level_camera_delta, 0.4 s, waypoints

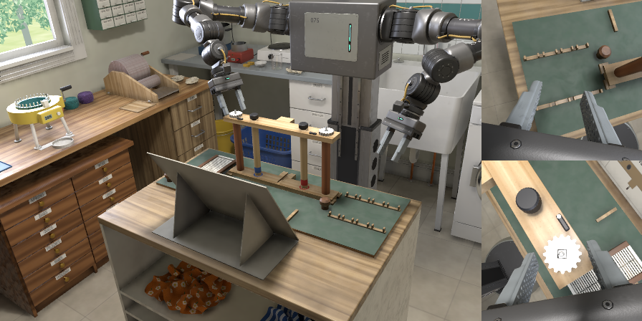R -66 559 1483, 27 87 -42, -84 -1 -55, 60. L 388 621 1182, -47 84 -25, -47 0 88, 48. Base. Camera 826, -4 46 89, 100 8 0

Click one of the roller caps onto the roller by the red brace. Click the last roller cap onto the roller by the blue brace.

R452473504499514500488 L435547510498528510500 B500500500
